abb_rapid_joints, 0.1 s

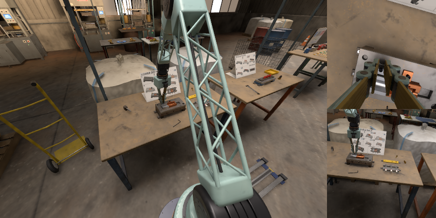R joints 13 45 97 0 38 -20, 829 -181 117, 0 0 -100, 13 -99 0, 14. Torso joints 189. Base. Camera 56 174 775, 67 -32 -67, -43 -90 0
MoveAbsJ [12.8,44.9,96.6,0.4,38.4,-20.4], vmax, fine, tool0;
g_MoveTo 13.7;
Set_torso [188.7];
Set_base [0.0,0.0,0.0];

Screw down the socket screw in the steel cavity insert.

MoveAbsJ [12.6,44.8,96.9,0.4,38.3,-39.9], vmax, fine, tool0;
